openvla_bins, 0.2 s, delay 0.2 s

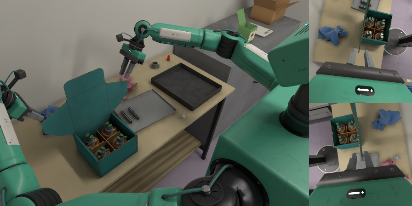R -134 -130 1023, -41 86 31, -69 -51 50, 25. L -415 43 812, 31 39 87, 70 52 -49, 25. Base. Camera 906, 4 -74 -68

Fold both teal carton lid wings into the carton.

124 141 137 128 130 128 57 132 134 145 126 131 128 58 128 128 128
